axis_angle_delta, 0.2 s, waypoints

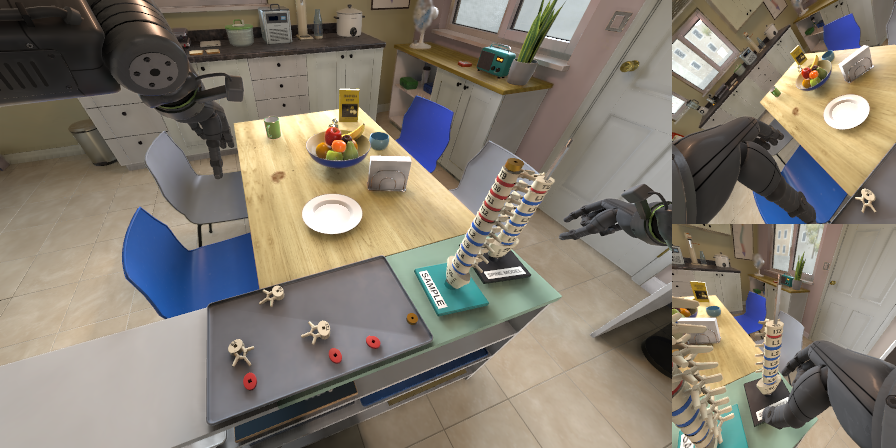R 438 -516 297, 39 37 -85, 70 -72 1, 29, tips 13 10 104, 13 68 105, 5 37 62, -8 34 56, -18 33 50. L 555 119 435, 0 0 -100, -100 0 0, 81, tips 13 10 103, 18 -89 104, 3 -90 105, -11 -90 102, -24 -88 86. Base. Head -8 44. Camera 134 -13 664, 71 -10 -70, -14 -99 0

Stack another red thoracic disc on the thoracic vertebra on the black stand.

right position: -4.9 6.2 -3.5; rotation: 0.03 0.01 1.00 20.1; gripper: 3.0; thumb: 0.0 0.0 0.0; index: 0.0 -0.1 0.0; middle: 0.0 0.0 0.0; ring: 0.0 0.0 0.0; little: 0.0 0.0 -0.1
left position: 0.1 0.0 -0.1; rotation: -0.71 -0.70 0.10 0.1
base: 0.0 0.1 -0.1
head: -0.1 0.0
